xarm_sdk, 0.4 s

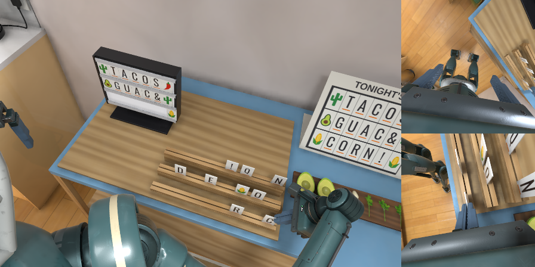R 75 -618 81, 27 37 -89, 81 -58 0, 1. L 289 -7 380, 0 0 -100, 0 -100 0, 110. Base. Camera -98 -272 832, 56 -23 -80, -30 -95 7
right.set_servo_cartesian([74.8, -617.8, 81.3, 179.7, -27.3, 54.7])
right.set_gripper_position(10)
left.set_servo_cartesian([288.6, -7.2, 379.5, 179.9, 0.0, 0.1])
left.set_gripper_position(850)
base.move(0.0, 0.0, 0.0)

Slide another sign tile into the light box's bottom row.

right.set_servo_cartesian([84.4, -616.2, 123.4, 179.6, -27.2, 54.7])
right.set_gripper_position(2)
base.move(0.1, 0.1, 0.0)
